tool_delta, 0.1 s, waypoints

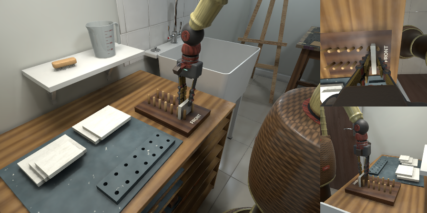R 109 464 724, -1 100 -1, 78 1 -62, 25. Base. Camera 1310, 0 56 83, 100 1 0

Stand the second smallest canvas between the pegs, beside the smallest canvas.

R500500499500501500501 B500499500
